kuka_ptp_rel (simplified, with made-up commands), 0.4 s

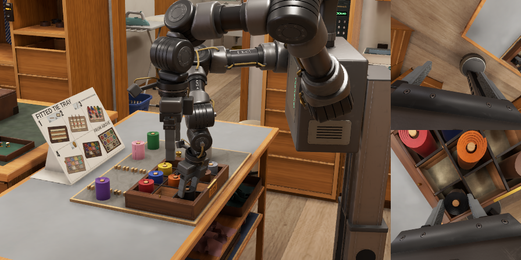R joints 91 -8 -123 98 -68 -12 52, 456 -31 86, 19 -14 -97, -58 -81 0, 53. L joints -22 136 22 103 -72 39 128, 449 474 444, 0 0 -100, 0 -100 0, 110. Torso joints 874. Base. Camera 328 1629 894, 6 -94 -34, -100 -6 0

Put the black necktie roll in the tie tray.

R: PTP_REL {A1 -0.11, A2 -0.02, A3 -0.09, A4 -0.13, A5 0.02, A6 0.02, A7 -0.10}
R: GRIP(66.3)
L: PTP_REL {A1 -0.02, A2 0.01, A3 -0.01, A4 -0.05, A5 0.00, A6 0.02, A7 -0.05}
